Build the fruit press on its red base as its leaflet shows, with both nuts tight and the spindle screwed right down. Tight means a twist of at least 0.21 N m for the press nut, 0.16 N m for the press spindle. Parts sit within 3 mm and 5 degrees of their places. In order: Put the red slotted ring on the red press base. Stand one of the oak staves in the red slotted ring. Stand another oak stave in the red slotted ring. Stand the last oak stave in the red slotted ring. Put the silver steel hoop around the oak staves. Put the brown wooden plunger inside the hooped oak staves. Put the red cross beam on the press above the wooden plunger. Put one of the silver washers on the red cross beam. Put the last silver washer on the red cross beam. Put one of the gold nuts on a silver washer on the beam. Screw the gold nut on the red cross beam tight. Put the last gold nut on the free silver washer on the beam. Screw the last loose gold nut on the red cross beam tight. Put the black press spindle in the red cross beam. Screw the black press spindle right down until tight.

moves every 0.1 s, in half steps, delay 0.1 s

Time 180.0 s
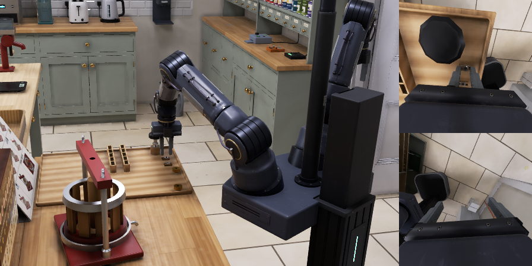C521 R658640759500600500573500569110e633563688 L471707720499600500597500524022e484604656

L498498496
hold
L498498496
L498498496
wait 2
L503506497
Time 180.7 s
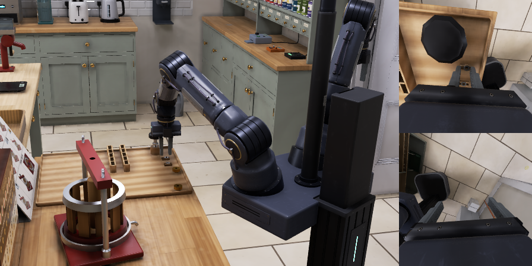C521 R658640759500600500573500569110e633563688 L471707719500600500597500524022e484604655

L507514495
L505518496499500498500
L501514497
L499508498
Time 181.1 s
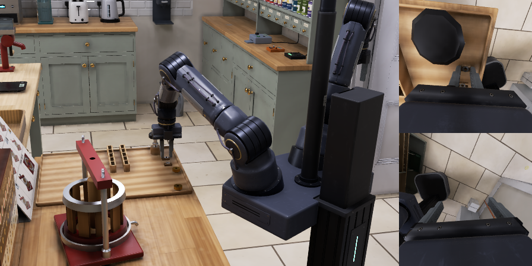C521 R658640759500600500573500569110e633563688 L471710719500600500597500524022e483606656

hold
L501502497
hold
L501502497500500500490
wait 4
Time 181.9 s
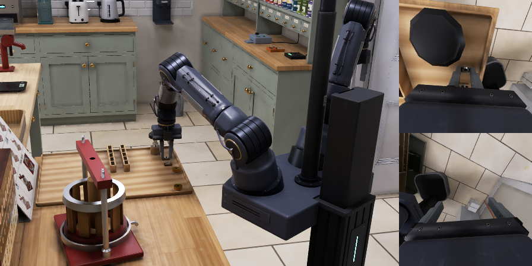C521 R658640759500600500573500569110e633563688 L472710719500600500597500524015e483606656

hold
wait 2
L498474496
L496442491
L489418472
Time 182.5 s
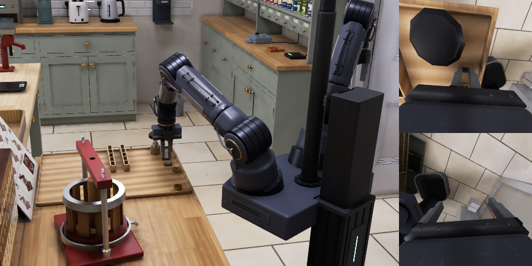C521 R658640760500600500573500569110e633563688 L471709719500600500597500524015e484605656

L479414448
L465424426
L460440413
L458448407e488458417
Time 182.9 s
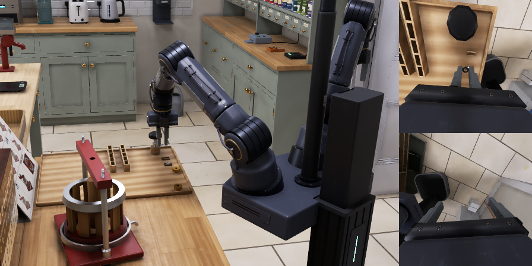C521 R658640759500600500573500569110e633563688 L467692710500600500597500523015e484594644

L457448405
L456450403
L458450407
L458448407
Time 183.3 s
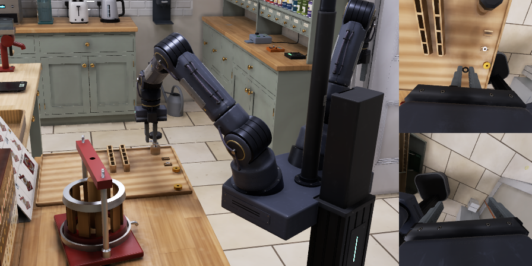C521 R658640759500600500573500569110e633562688 L458682691500600500597500523015e483585627

L457448405
L454450404
L457450405
L457450405
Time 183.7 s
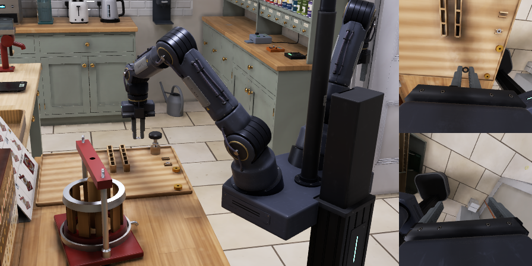C521 R658640759500600500573500569110e633562688 L449671672500600500597500523015e486578612

L459450409
L456450408
L457448405500502500500
L457448405
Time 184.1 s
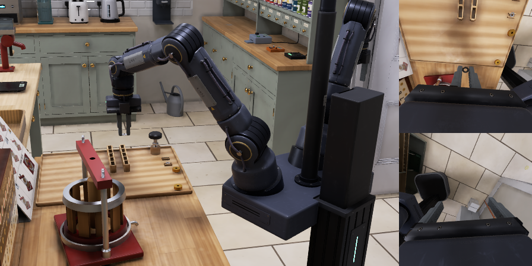C521 R658640759500600500573500569110e633562688 L439661653500600500597500523015e491574601

L457448405
L457450405
L458450407
L457448405
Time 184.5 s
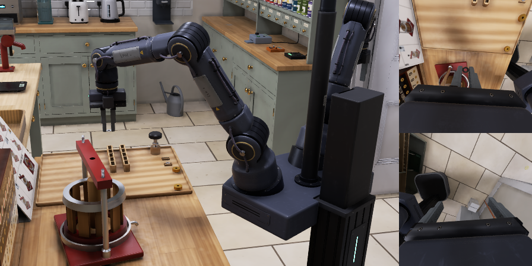C521 R658640759500600500573500569110e633563688 L430650633500600500597500522015e495572594

L460452408
L462456412
L466466423
L476492447
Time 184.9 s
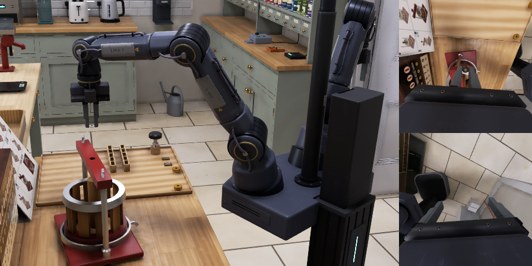C521 R658640759500600500573500569110e633562688 L421640614500600500597500522015e495573591

L487516469
L495518489
L500506496
hold
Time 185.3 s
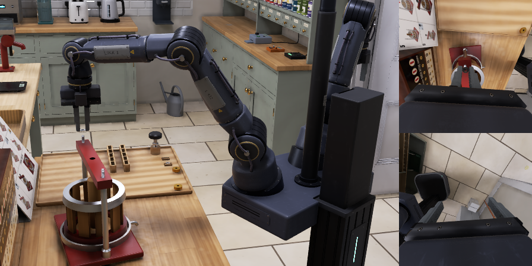C521 R657640759500600500573500569110e633562688 L417641607500600500597500522015e493574590

hold
hold
hold
L503498501
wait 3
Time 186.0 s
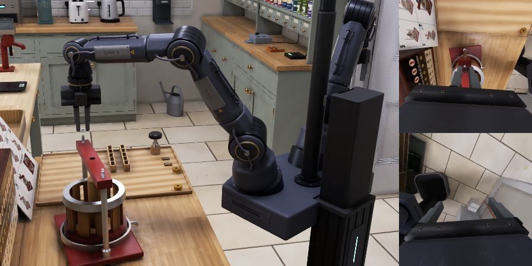C521 R658640759500600500573500569110e633562688 L418641607500600500597500523015e494574590

L503500497
L504504494
L504506490
L504506488
L503506490
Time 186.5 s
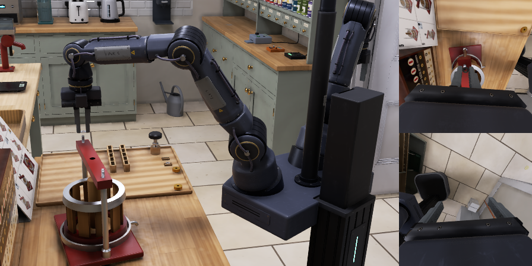C521 R658640759500600500573500569110e633562688 L418642606500600500597500523015e494574590

L502508495
L501510497
L502512499
L502512499
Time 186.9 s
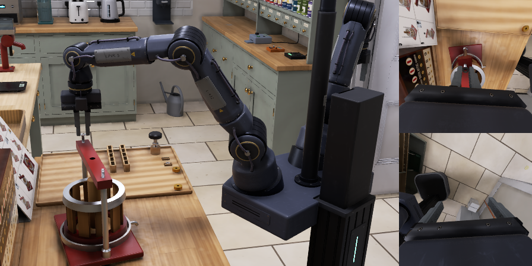C521 R658640759500600500573500569110e633562688 L418644605500600500597500523015e494574589

L502510499
L504512498
L504512498
L503512497
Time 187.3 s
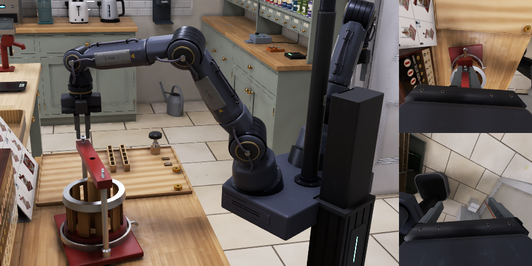C521 R657640759500600500573500569110e633562688 L418647605500600500597500523015e494574589

L504512498
L504510498
L504510498
hold
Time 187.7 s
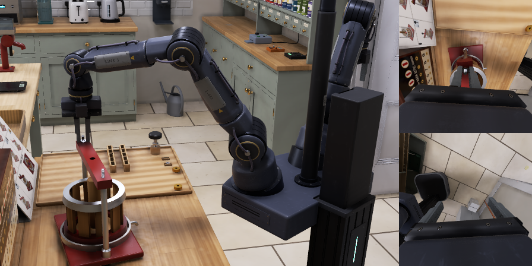C521 R657640759500600500573500569110e633562688 L418649605500600500597500523015e493574589

L504502498
hold
hold
L504500498500500500515
